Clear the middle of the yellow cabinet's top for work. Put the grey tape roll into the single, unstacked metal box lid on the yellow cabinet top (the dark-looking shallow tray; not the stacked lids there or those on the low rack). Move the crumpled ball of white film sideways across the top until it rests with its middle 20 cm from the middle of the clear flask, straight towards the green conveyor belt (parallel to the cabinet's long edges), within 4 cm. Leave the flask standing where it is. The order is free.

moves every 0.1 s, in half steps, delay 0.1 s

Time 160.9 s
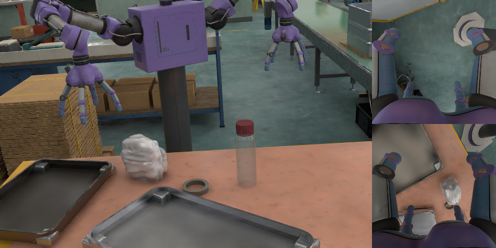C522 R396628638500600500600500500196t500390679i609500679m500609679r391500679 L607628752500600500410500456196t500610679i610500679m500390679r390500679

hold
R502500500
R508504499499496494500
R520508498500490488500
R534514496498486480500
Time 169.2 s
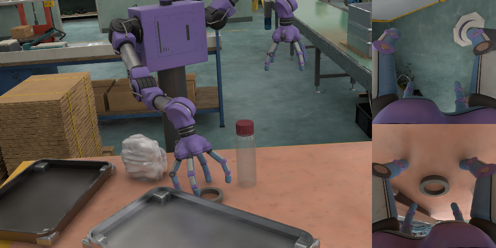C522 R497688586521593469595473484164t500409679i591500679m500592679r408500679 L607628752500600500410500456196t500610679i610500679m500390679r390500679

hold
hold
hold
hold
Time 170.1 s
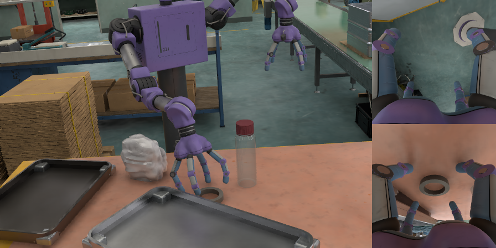C522 R497688586520593468595474484140t500421679i581500679m500581679r419500679 L607628752500600500410500456196t500610679i610500679m500390679r390500679

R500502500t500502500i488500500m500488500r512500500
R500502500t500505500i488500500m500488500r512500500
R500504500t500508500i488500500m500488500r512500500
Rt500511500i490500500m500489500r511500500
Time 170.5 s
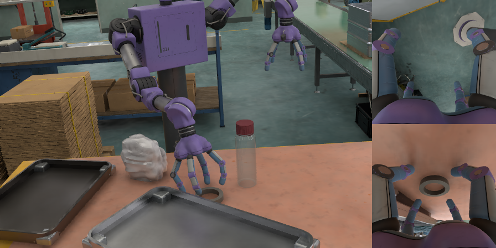C522 R497688586520593468595474484125t500424679i568500679m500568679r432500679 L607628752500600500410500456196t500610679i610500679m500390679r390500679

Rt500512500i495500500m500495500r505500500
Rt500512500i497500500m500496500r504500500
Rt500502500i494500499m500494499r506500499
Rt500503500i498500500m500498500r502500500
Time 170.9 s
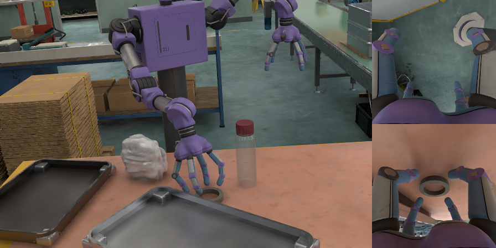C522 R497688586520593468595474484099t500440679i559500679m500559679r441500679 L607628752500600500410500456196t500610679i610500679m500390679r390500679

Rt500503499i496500499m500496499r504500499
R500498500t500505499i496500499m500496499r504500499
R498488498t500495501i505500501m500505501r495500501
R497476496500498498500t500478502i524500502m500524502r476500502
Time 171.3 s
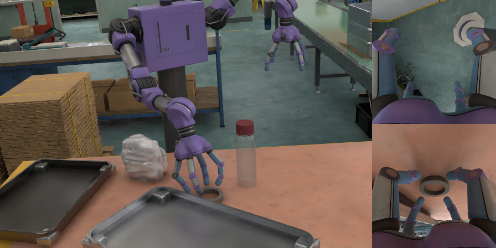C522 R497688586520593468595474484092t500443678i554500678m500554678r446500678 L607628752500600500410500456196t500610679i610500679m500390679r390500679

R496464491497496492500t500469501i535500501m500536501r464500501
R499460482494492487500t500474499i530500499m500530499r470500499
R511466473490486481500
R524472467486480480500
